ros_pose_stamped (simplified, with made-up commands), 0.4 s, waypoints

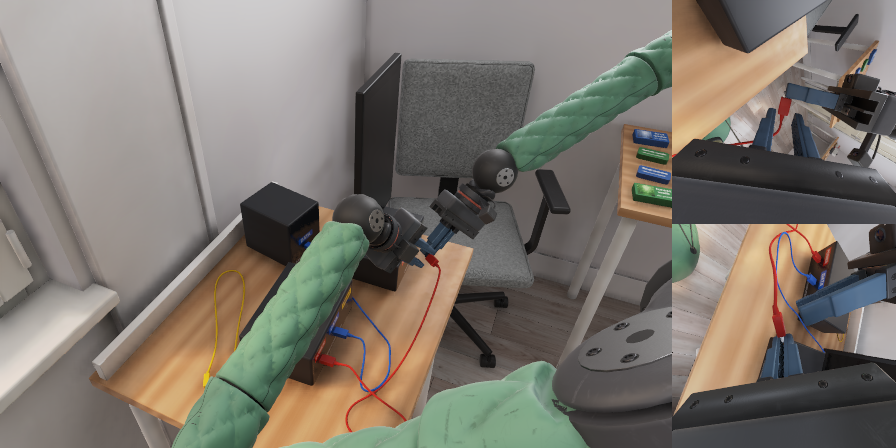R 593 -130 893, 11 68 -72, 32 66 68, 3. L 571 -88 918, -14 -71 -70, -11 -69 72, 24. Base. Camera 90 499 1596, 62 -47 -63, -61 -79 -1
right_pose: {position: {x: 0.5927, y: -0.1304, z: 0.8925}, orientation: {x: -0.172, y: -0.912, z: -0.372, w: 0.008}}
right_gripper: {position: 0.0032}
left_pose: {position: {x: 0.5714, y: -0.0876, z: 0.9181}, orientation: {x: 0.918, y: -0.077, z: -0.042, w: 0.388}}
left_gripper: {position: 0.0237}
base: {forward: 0.0000, left: 0.0000, turn_left: 0.000}

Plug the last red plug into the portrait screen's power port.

right_pose: {position: {x: 0.5926, y: -0.1299, z: 0.8928}, orientation: {x: -0.172, y: -0.912, z: -0.372, w: 0.008}}
right_gripper: {position: 0.0002}
left_pose: {position: {x: 0.5659, y: -0.1124, z: 0.8934}, orientation: {x: 0.918, y: -0.075, z: -0.037, w: 0.387}}
